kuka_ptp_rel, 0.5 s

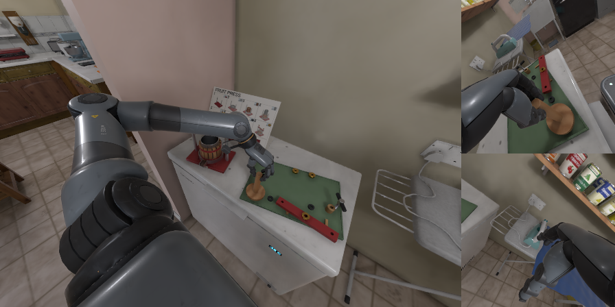R joints 6 76 32 125 79 -97 27, 466 -413 365, 0 0 -100, 100 0 0, 96, tips 17 -13 122, 29 106 123, 6 107 125, -18 107 121. L joints 35 94 -42 128 112 -48 -37, 458 221 131, -1 0 -100, -30 95 0, 15, tips 15 -32 123, 25 -63 125, 6 -63 125, -13 -56 121. Torso joints 684. Base. Head 42 43. Camera 112 55 594, 54 48 -69, 67 -75 0

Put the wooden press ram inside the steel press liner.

R: PTP_REL {A1 -0.04, A2 -0.05, A3 0.13, A4 0.12, A5 0.01, A6 -0.08, A7 0.04}
L: PTP_REL {A1 -0.86, A2 10.93, A3 6.60, A4 -0.42, A5 15.53, A6 -2.57, A7 -7.78}
L: GRIP(0.2)
L: SET_thumb({thumb_x 2.0, thumb_y -6.2, thumb_z -4.6})
L: SET_index({index_x 0.0, index_y 4.6, index_z -2.3})
L: SET_middle({middle_x 0.0, middle_y 3.0, middle_z -1.7})
